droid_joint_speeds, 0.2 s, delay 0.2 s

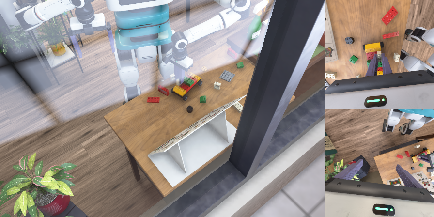R joints 98 51 -66 113 -72 115 -112, 376 -228 372, 0 0 -100, 0 100 0, 128. L joints 83 38 -106 119 -106 75 32, 356 134 82, 0 0 -100, -78 -62 0, 15. Torso joints 397. Base. Camera 1348 -73 1215, -59 6 -81, 17 98 -5

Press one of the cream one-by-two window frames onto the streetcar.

[0.00, 0.00, 0.00, 0.00, 0.00, 0.00, 0.00, 0.00, 0.00, -0.01, 0.00, -0.01, 0.00, 0.00, -0.01, 0.94, 0.001, 0.000, 0.000, 0.00]
